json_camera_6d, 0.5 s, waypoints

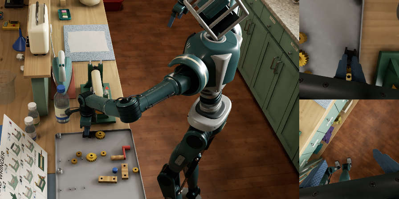R 138 -437 2203, -32 63 71, 50 -52 69, 110. L -298 152 1904, -9 75 66, 3 -66 75, 11. Base. Camera 2286, 9 -75 -65
{"right": {"position": [0.138, -0.437, 2.203], "rotation": [-0.807, -0.571, 0.147, 0.497, -0.524, 0.692], "gripper": 0.110}, "left": {"position": [-0.298, 0.152, 1.904], "rotation": [-0.995, -0.093, -0.036, 0.034, -0.657, 0.753], "gripper": 0.011}, "base": [0.000, 0.000, 0.000]}

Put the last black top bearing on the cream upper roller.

{"right": {"position": [0.138, -0.437, 2.203], "rotation": [-0.807, -0.572, 0.147, 0.497, -0.524, 0.692], "gripper": 0.110}, "left": {"position": [-0.266, -0.007, 1.815], "rotation": [-0.992, -0.011, -0.127, -0.089, -0.659, 0.747], "gripper": 0.000}, "base": [0.000, 0.000, 0.000]}
